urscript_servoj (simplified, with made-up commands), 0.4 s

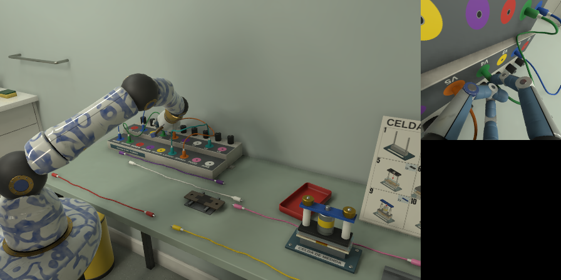R joints 28 63 46 77 15 29 -82, 719 155 85, 39 67 -63, 31 54 78, 10, tips 0 21 118, 7 4 141, -8 4 142. Torso joints 538. Base. Camera -262 -752 626, 75 52 -41, 55 -83 -5
servoj([0.4819, 1.0920, 0.8051, 1.3444, 0.2661, 0.5046, -1.4329])
rq_move(238)
set_thumb([0.000, 0.021, 0.118])
set_index([0.007, 0.004, 0.141])
set_middle([-0.008, 0.004, 0.142])
set_torso([0.538])
set_base([0.000, 0.000, 0.0000])

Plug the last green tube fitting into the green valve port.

servoj([0.4826, 1.1176, 0.7973, 1.3431, 0.2583, 0.4976, -1.4451])
rq_move(235)
set_thumb([0.000, 0.021, 0.117])
set_index([-0.009, -0.005, 0.130])
set_middle([0.008, -0.004, 0.131])
set_base([0.000, 0.000, 0.0001])
